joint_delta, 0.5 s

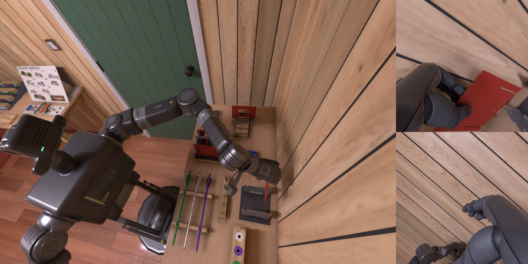R joints 17 42 13 130 85 -41 72, 411 -195 451, 17 98 11, 96 -19 19, 96, tips 15 -12 123, 21 106 124, 4 106 125, -13 107 122, -28 104 102. L joints 97 34 -91 79 56 -71 41, 646 219 259, 11 26 -96, -99 8 -9, 0, tips 15 -39 124, 24 -53 125, 6 -51 125, -10 -43 56, -22 -42 50. Torso joints 351. Base. Camera 590 -54 981, -32 47 -82, 93 33 -17

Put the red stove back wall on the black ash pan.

R496499502502501501498500 L483365475374457445625500t500490496i499503499m499506496r500500500l501500500 T502 B500500500
